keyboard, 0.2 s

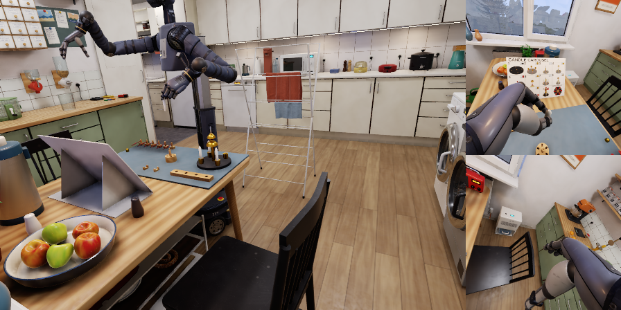R -884 -43 1625, 0 100 0, -85 0 -52, 96, tips 15 -12 123, 21 106 124, 4 106 125, -13 107 122, -28 104 102. L -337 176 1296, -63 72 29, 42 1 91, 1, tips 16 -35 125, 16 -57 126, 7 -45 63, -10 -43 56, -22 -42 51. Base. Camera 1270, -3 35 93, 100 7 0

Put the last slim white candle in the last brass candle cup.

L> d44 f19 s6 q2 x1 thumb 0 4 1 index -1 -5 2 middle 0 1 1
